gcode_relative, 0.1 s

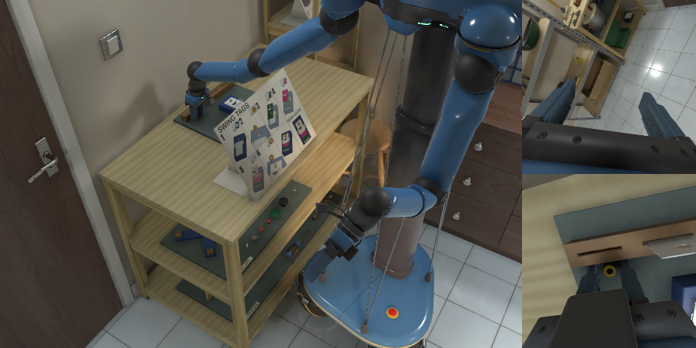R 204 -801 31, 2 -14 -99, -99 -14 0, 33. L 636 169 307, 81 -15 -57, -58 -34 -74, 94. Base. Camera 1245 651 1380, -50 -52 -69, -70 71 -4

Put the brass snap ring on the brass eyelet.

T1 G91 G1 X0.2 Y0.0 Z-0.5 A0.0 B0.0 C0.0 S32.5
